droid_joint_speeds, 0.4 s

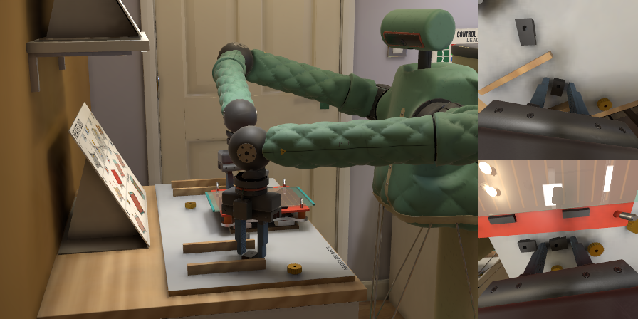R joints 109 4 -103 96 -72 77 -12, 650 246 30, 0 0 -100, 99 17 0, 46. L joints -40 105 39 101 100 -85 71, 685 628 31, 0 0 -100, -78 63 0, 36. Torso joints 486. Base. Camera 872 1803 501, -13 -96 -23, -99 14 -1

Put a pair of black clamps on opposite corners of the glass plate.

[0.00, 0.00, 0.00, 0.00, 0.00, 0.00, 0.00, 0.94, 0.00, 0.00, 0.00, 0.00, 0.00, 0.00, 0.00, 1.00, 0.000, 0.000, 0.000, 0.000]
